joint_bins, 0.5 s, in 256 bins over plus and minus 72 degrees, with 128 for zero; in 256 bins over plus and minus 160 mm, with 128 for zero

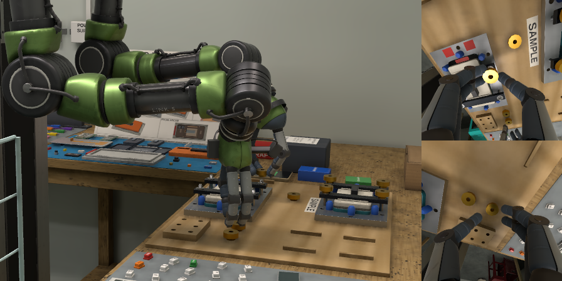R joints -7 -1 98 39 -109 77, 419 -110 54, 0 0 -100, 49 -87 0, 33, tips 0 -26 145, 12 24 147, -12 24 147. L joints -11 -14 115 8 -61 167, 428 140 79, 0 0 -100, 92 -39 0, 19, tips 0 19 145, 12 -17 146, -12 -18 147. Torso joints 731. Base. Camera 669 -1224 411, -25 95 -20, 97 26 3

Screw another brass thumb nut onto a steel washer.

128 128 121 127 133 124 67 128 128 128 128 128 128 128 128 128 128 128 125 129 131 126 9 128 128 128 128 128 128 128 128 128 128 128 128 128
